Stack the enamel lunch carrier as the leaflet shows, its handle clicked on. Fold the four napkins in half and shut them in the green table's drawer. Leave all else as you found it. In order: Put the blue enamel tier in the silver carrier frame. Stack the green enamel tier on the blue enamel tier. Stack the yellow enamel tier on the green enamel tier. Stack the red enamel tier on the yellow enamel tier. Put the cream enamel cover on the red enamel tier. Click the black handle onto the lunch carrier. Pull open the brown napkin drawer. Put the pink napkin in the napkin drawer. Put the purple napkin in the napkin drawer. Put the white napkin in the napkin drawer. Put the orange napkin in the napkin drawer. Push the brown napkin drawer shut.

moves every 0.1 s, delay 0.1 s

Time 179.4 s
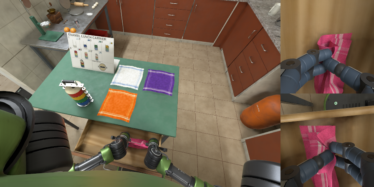C557 R520718279500600500480500402000t500501642i512511645m488513644e589647218 L476719288501600500520500598000t500503640i512498645m488493642e400636233

R500514484 L495514485
R500514484 L495514485
R500514484 L494514485
R500514485 L495514485
R500513486 L495513486
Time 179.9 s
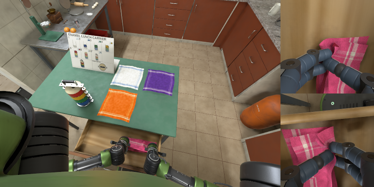C557 R518724273500600500480500402000t500501642i512511645m488513644e591647222 L475724282501600500521500598000t500503640i512498645m488493642e395635244

R500511487 L495511487
R500509489 L495510489
R501508490 L495508491
R501507491 L496507492
R502505493 L496505494
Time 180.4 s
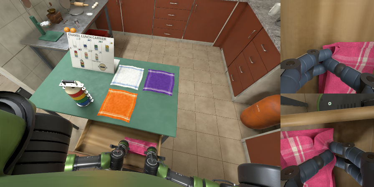C557 R518728269499600500480500402000t500501642i512511645m488513644e592647225 L474728278501600500521500598000t500503640i512498645m488493642e393635254

R502503495
L497502498
hold
hold
hold
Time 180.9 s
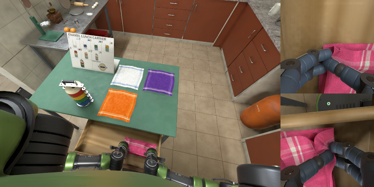C557 R517729268499600500480500402000t500501642i512511645m488513644e593647226 L474729277501600500521500598000t500503640i512498645m488493642e393635257

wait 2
Rt500523482i500475487m500481491 Lt500480487i500523486m500514493
Rt500505495i500489495m500493497 Lt500496497i500506495m500502499
Rt500482502i500507500m500506501 Lt500515504i500486500m500488503
Rt500474504i500514501m500511502 Lt500522506i500478502m500483504
Rt500473505i500516502m500513503 Lt500525507i500476502m500483504
Rt500485503i500511502m500508502 Lt500514503i500486501m500491502
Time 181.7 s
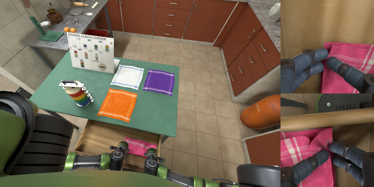C557 R518729268500600500480500402018t500483644i512518646m488519645e593647226 L473729277500600500520500598017t500517644i512484646m488481646e393635257

Rt500495501i500504501 Lt500504500i500495500
hold
Rt500501500 Lt500499500
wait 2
L500499500
R500498500 L500498500
R500495500 L500495500
R500492499 L500492499
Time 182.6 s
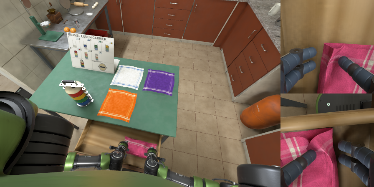C557 R518729268500600500480500402033t500475646i512525647m488524647e593647226 L473729277500600500520500598033t500525646i512476646m488476647e392635256

R500489499 L500489499
R501487500 L501487500
R501485501 L501485501
R502483502 L502482502
R502478505 L503478505
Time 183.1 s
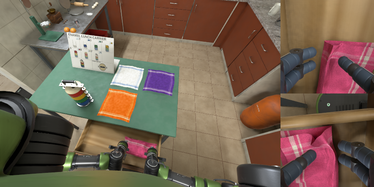C557 R518724268500600500480500402033t500475646i512525647m488524647e594646225 L473724277500600499520500598033t500525646i512476646m488476647e391634256

R504474508 L504473508
R505470510 L505470510
R506468511 L505468511
R506468511 L505468512
R505468511 L505468512
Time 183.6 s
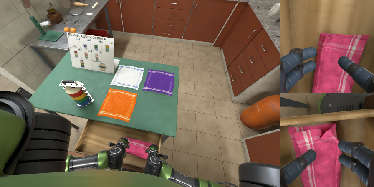C557 R520712271500600500480500402033t500475646i512525647m488524647e595645221 L475713280500600499520501598033t500525646i512476646m488476647e391632245

R505470511 L505470511
R504472510 L505472510
R504479508 L504479507
R502487505 L503486505
R501494502
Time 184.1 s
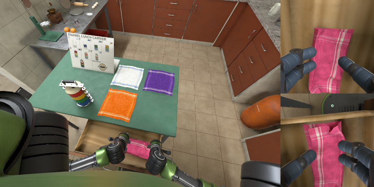C557 R522701276500600500480500402033t500475646i512525647m488524647e594645217 L477701285500600500520500598033t500525646i512476646m488476647e393633238

hold
hold
hold
R502497503 L501497503
R504492506 L503493506
R507484513 L507484513
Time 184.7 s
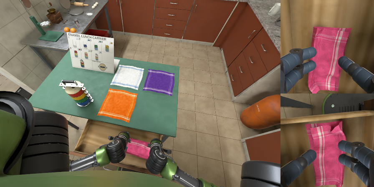C557 R522700276500600500480500402033t500475646i512525647m488524647e593645216 L477700286500600500520500598033t500525646i512476646m488476647e395633237

R510478519 L510477519
R513473527 L514472527
R515472534 L515472534
R516476541 L517476541
R517482547t500499500i500501500m500501500 L518482547t500501500i500499500m500499500
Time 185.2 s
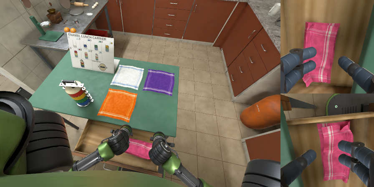C557 R526690286500600500480500402033t500475646i512525647m488524647e584647211 L482690295500600499520500598033t500525646i512476646m488476647e409640230

R518488551 L518488552
R519492554t500498500 L518492555
R519493555m500501500 L518493556t500501500i500499500m500499500
R519494556i500501500m500501500 L518494556t500501500i500499500m500499500
R518494556m500501500 L518494556t500501500m500499500
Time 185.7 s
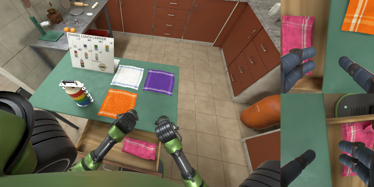C557 R534686308500600499480499402035t500473646i512525647m488525647e567652218 L489686317500600499521501598035t500527646i512475646m488475647e432650239

R518495556t500499500i500502500m500502500 L518495556t500501500i500499500m500498500
R518494555 L519494555t500501500i500499500m500499500
R518494555 L519494555t500502500i500498500m500499500
R518494555 L519494555t500501500m500499500
R518494555t500499500i500501500m500501500 L518494555t500501500
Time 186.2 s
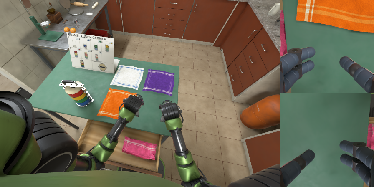C557 R541683331500600499480499402038t500472646i512527647m488527647e558654237 L497684340500600499521501598038t500528646i512473647m488473647e449654257

R518494555 L518494555t500501500m500499500
R519494555t500498500m500501500 L518493555i500499500m500498500
R518494555 L518493555t500501500
R518493555i500501500m500502500 L518493554t500501500i500499500
R518493554 L519494554t500501500i500499500
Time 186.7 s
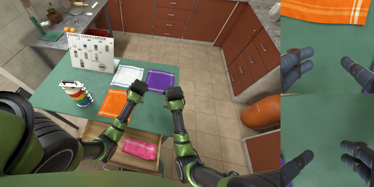C557 R549681354500600499480499402041t500470646i512528647m488528647e555652258 L504681364500600499521501598041t500529646i512472647m488471647e460651278

R518493554t500499500i500502500 L518494554t500502500i500499500m500499500
R518494553 L518494554t500501500i500499500
R516495552 L517495552
R516496549 L515496549
R514498546 L514497546
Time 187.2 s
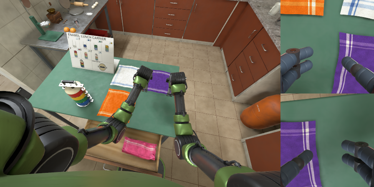C558 R557682374500600499480499402043t500469646i512530647m488530647e558647275 L513682383500600499520501598043t500531646i512471647m488470647e471646293

R513499543 L513498544
R512499542 L513499542
R512499541 L512500541
R511499541 L511500540
R511500538 L510500538
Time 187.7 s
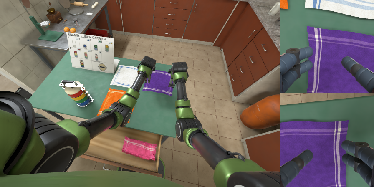C558 R562682393500600499480499402043t500469646i512530647m488530647e559637291 L518682402500600499520501598043t500531646i512471647m488470647e478635309

R510499534 L509499534
R507499525 L507499525
R505499516 L505499516
R502499507 L502499507
hold
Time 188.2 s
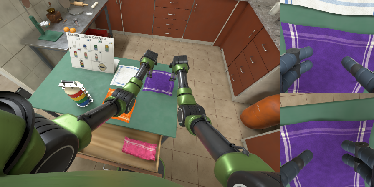C559 R566682404500600500480500402043t500469646i512530647m488530647e560628300 L521683413500600499520501598043t500531646i512471647m488470647e481625318

hold
hold
L500499499
hold
R500502499 L500501499
R500507499e500506502 L500507498e501505503
